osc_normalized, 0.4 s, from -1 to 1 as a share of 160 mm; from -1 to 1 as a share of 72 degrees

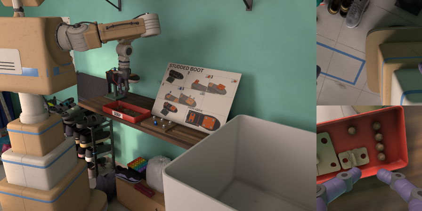R 289 -344 861, 6 11 -99, 64 76 12, 20, tips 0 -18 146, 0 18 147. L 272 218 727, 0 0 -100, 0 -100 0, 126, tips 0 75 146, 0 -74 147. Base. Camera -911 -860 1269, 91 24 -35, 25 -97 0

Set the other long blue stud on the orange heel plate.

[-0.325, -0.523, -0.179, -0.012, -0.046, 0.073, 0.70, 0.000, 0.000, 0.000, 0.000, 0.000, 0.000, 0.000, 0.000, 0.000, 0.000, 0.000, 0.000, -1.00, 0.000, 0.000, 0.000, 0.000, 0.000, 0.000, 0.000, 0.000, 0.000]
